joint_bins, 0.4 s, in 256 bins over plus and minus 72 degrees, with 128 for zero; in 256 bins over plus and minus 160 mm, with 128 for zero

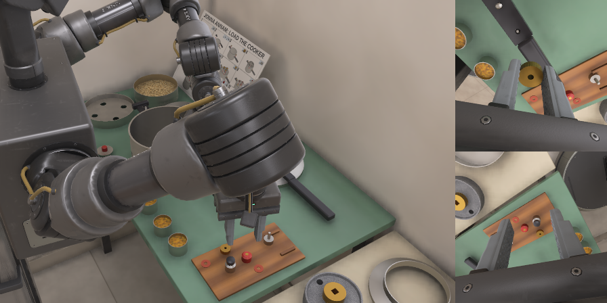R joints 148 40 -140 141 -54 21 101, 361 -299 292, 0 0 -100, -98 20 0, 44. L joints 110 8 -107 116 -69 11 70, 426 58 198, 1 0 -100, 79 -61 1, 26. Torso joints 746. Base. Camera 63 -847 988, 33 71 -62, 92 -40 3

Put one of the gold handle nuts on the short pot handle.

128 128 128 128 128 128 128 102 130 155 123 150 127 122 121 46 129 128 128 128
